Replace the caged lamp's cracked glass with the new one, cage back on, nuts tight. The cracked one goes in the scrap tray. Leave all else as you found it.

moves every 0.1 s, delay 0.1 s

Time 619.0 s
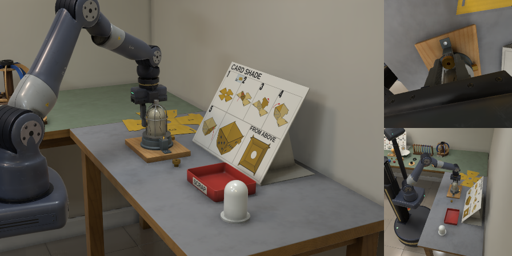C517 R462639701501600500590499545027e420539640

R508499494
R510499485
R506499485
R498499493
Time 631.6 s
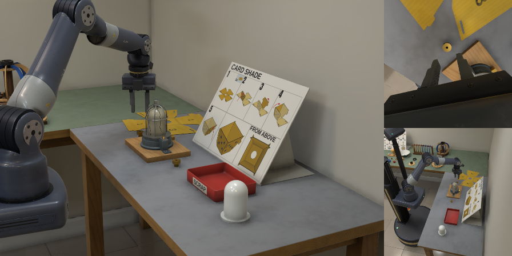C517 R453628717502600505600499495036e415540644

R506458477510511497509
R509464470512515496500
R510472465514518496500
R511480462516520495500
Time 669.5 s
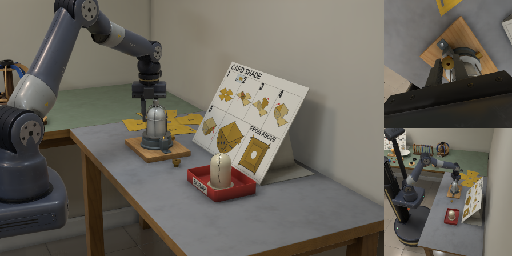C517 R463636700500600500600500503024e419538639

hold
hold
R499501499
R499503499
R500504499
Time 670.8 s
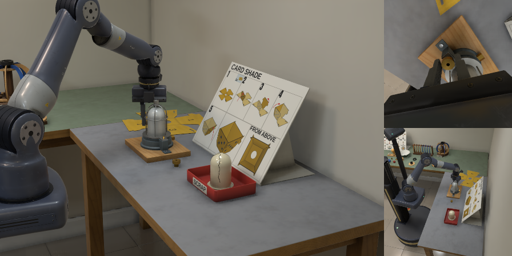C517 R463639700500600500600500507027e420539639

R500499499501472500500
R500499498501473500500
R499498493500484500500
R500498490
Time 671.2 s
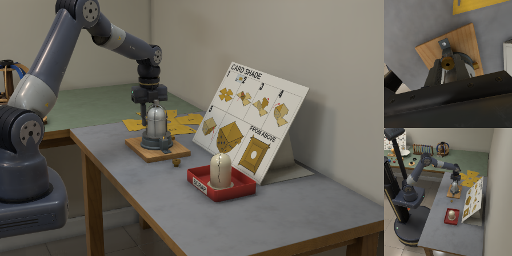C517 R463639699500600500590500544027e420538639

R503499493
R504500500
R501499510
R495499515
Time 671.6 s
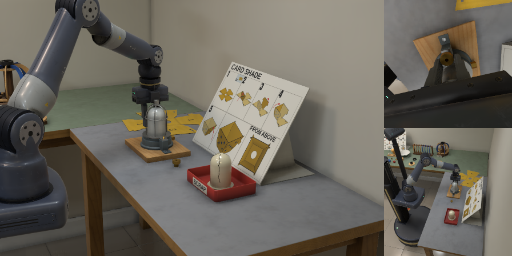C517 R464638698500600500589500545028e420539639

R493499511501500500497
R494499501
R499499489
R504499482
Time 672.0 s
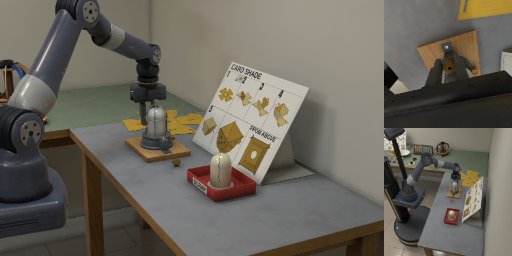C517 R461638701500600501589500546026e419538639

R506500487
R505500497
R500499509
R496499516
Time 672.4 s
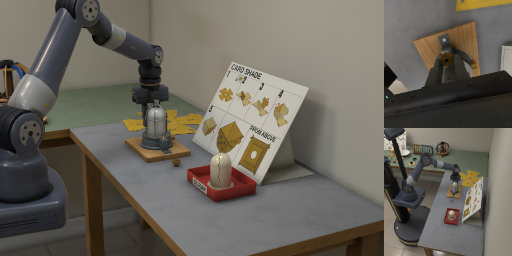C517 R463638698499600500589501546026e421539639

R494499511
R495499501
R499499489
R504499482
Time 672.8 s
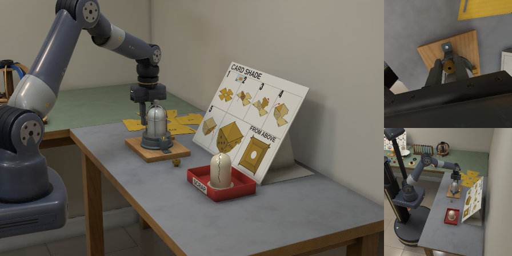C517 R461638701500600501589500546026e420538639

R506499486
R505499497
R500500509
R496500516
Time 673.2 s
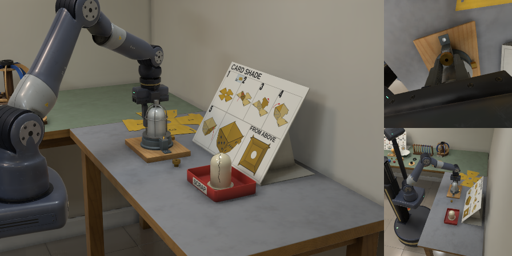C517 R463638698499600500589501546026e421539639

R494499511
R495499502
R499499490
R504499482
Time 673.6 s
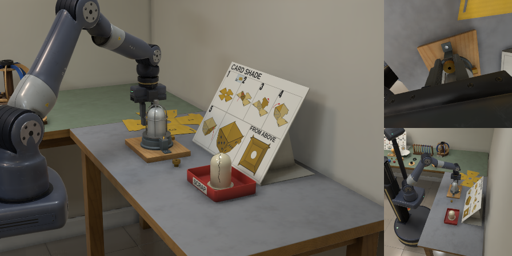C517 R461639701500600501589500546026e420539639

R506499486
R505499497
R500500509
R496500516
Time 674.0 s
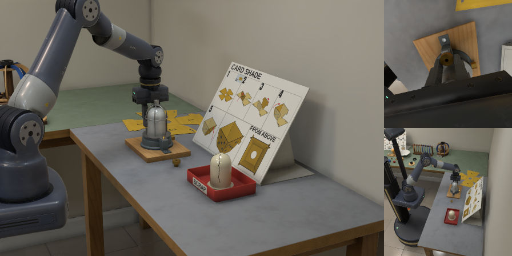C517 R463639698499600500589501546026e421539639

R494499511
R495499501
R499499489
R504499482
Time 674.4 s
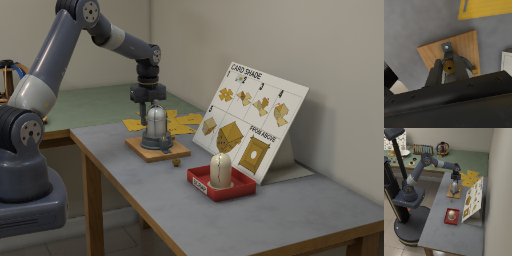C517 R461639701500600501589500546026e420539639

R506499487
R505500497
R500500509
R496499516
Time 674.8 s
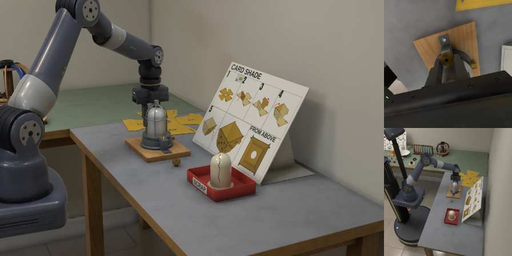C517 R463639698499600500589501546026e421539639

R494499512
R495499501
R500499489
R504499482
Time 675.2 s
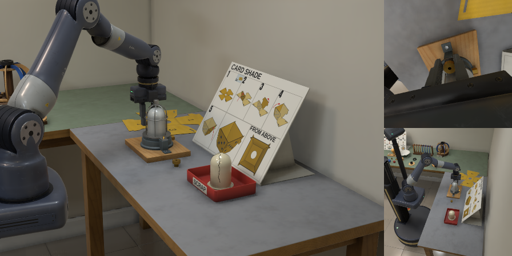C517 R461639701500600500589500546026e420539639

R506499487
R505499497
R500499509
R496499516
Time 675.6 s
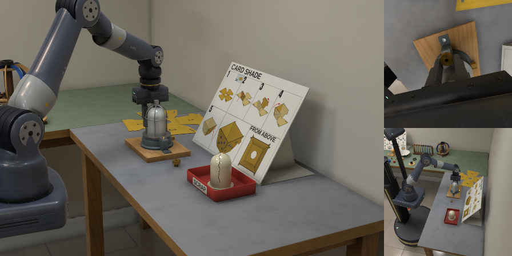C517 R463639698499600500589501546026e421539639

R494499512
R495499501
R499499489
R504499482
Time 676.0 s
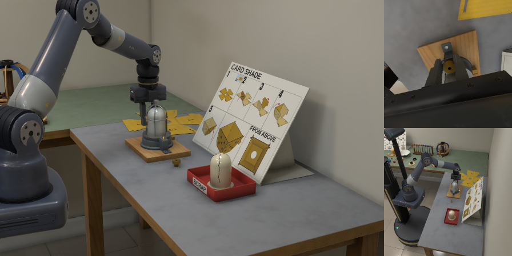C517 R461639701500600500589500546026e420539639

R506499487
R505500497
R500500509
R496500516
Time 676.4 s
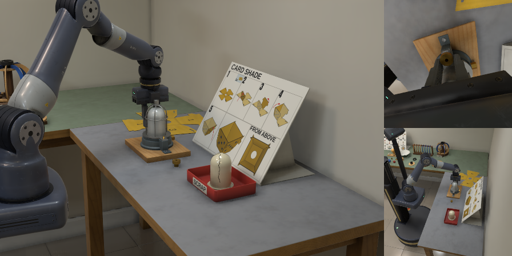C517 R463639698499600500589501546026e421539639

R494499512
R495499501
R500499489
R504499482
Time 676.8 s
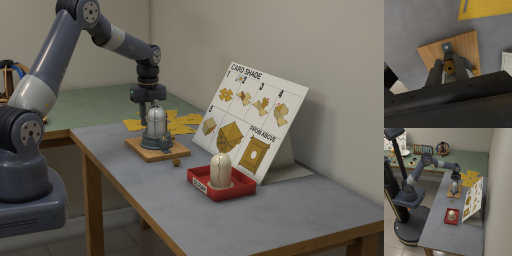C517 R461639701500600501589500546026e420539639

R506499487
R505499497
R500499509
R496499516
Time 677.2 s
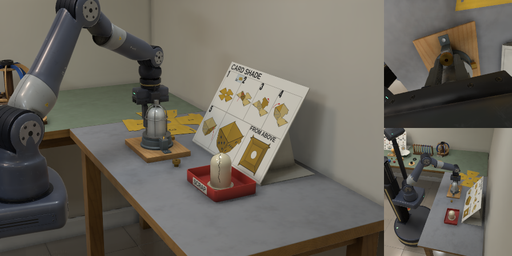C517 R464639698499600500589501546026e421539639

R494499512
R495499501
R500499490
R504499483
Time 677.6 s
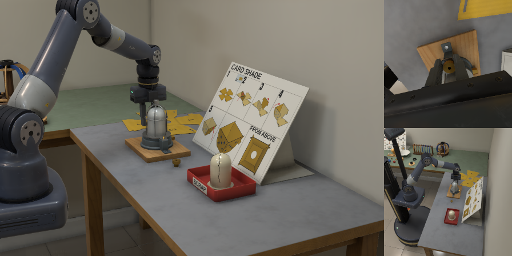C517 R461639701500600501589500546026e420539640

R503499485
hold
hold
hold
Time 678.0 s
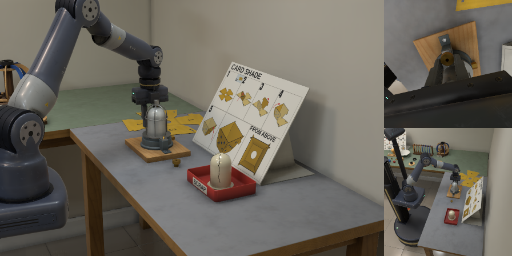C517 R463639698500600501589499545026e420538638

R501500499
R503500502
R500499510
R496499516
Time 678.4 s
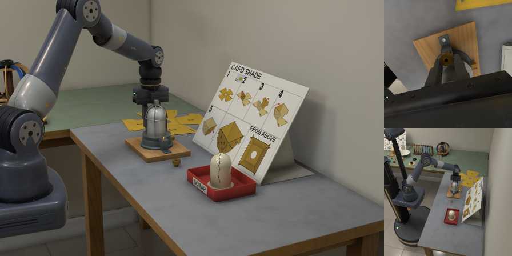C517 R463639699499600500589501545027e421539639

R494499512
R495499501
R499499490
R504499482
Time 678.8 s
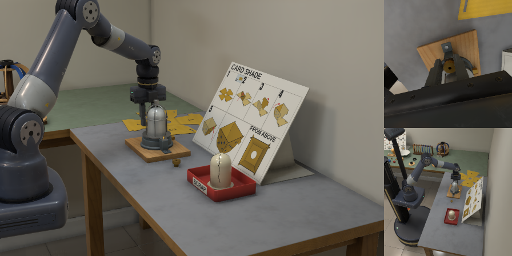C517 R462639701500600501589500546026e420539640

R506499486
R505499497
R500499509
R496499516
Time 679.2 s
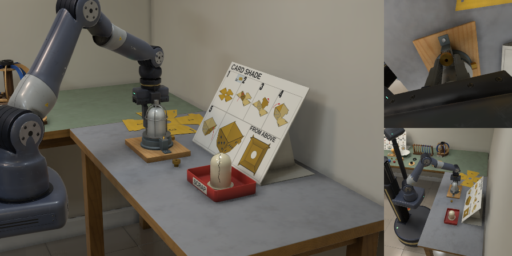C517 R463639699499600500589501546026e421539639

R494499512
R495499501
R499499489
R504499482
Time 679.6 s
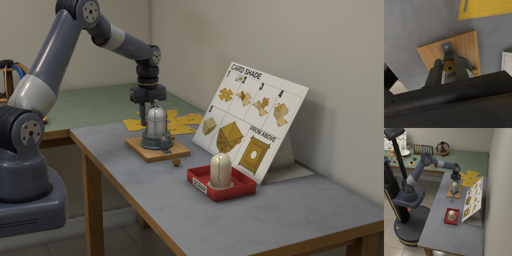C517 R462639700500600501589500546026e420539640

R506499487
R505499497
R500499509
R496499516
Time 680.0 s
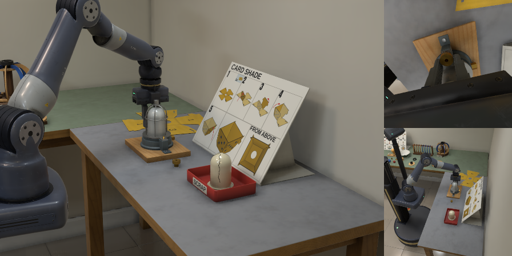C517 R463639699499600500589501546026e421539639

R494499512
R495499501
R500499489
R504499482
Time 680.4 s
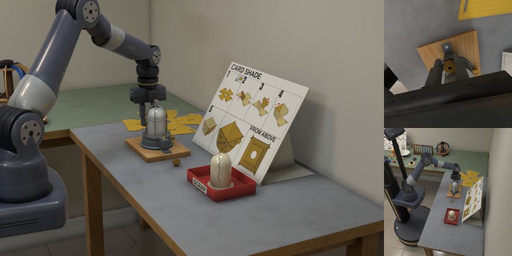C517 R462639700500600501589500546026e420539640

R506499487
R505500497
R500500509
R496499516
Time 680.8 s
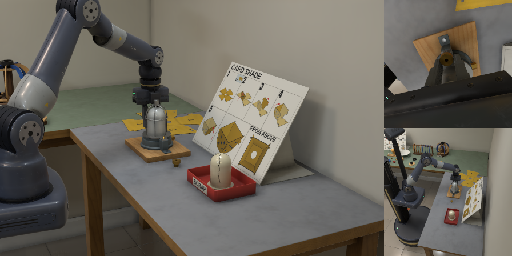C517 R463639699499600500589501546026e421539639

R494499512
R495499501
R499499490
R504499482
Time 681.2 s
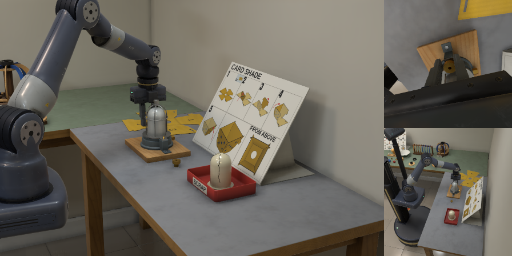C517 R462639701500600501589500546026e420539640

R506499486
R505499497
R500500509
R496500516
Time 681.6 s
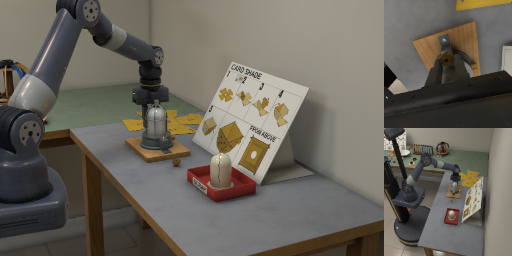C517 R463639699499600500589501546026e421539639

R494499512
R495499502
R499499489
R504499482
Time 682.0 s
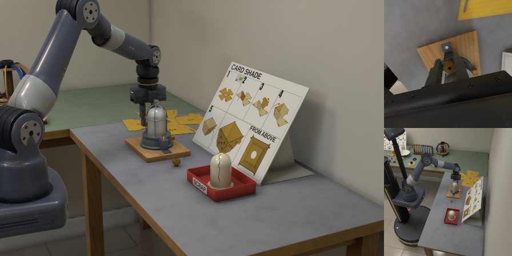C517 R462639701500600501589500546026e420539640

R506499486
R505499496
R500500509
R496500516
